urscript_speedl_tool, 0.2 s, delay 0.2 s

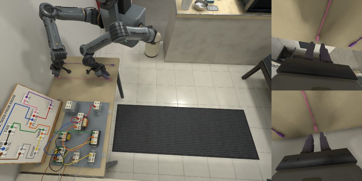R -664 925 604, -50 87 2, -5 -1 -100, 24. L -240 927 583, 46 89 -2, 5 0 100, 23. Base. Camera 986, -1 90 44, 100 1 0

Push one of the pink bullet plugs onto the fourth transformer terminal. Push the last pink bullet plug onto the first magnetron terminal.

speedl(in_tool([0.027, -0.002, 0.080, 0.00, 0.00, 0.00]), a=5) # right
rq_move(190) # right
speedl(in_tool([0.023, 0.000, 0.080, 0.00, 0.00, 0.00]), a=5) # left
rq_move(191) # left
set_base([0.000, 0.000, 0.00])
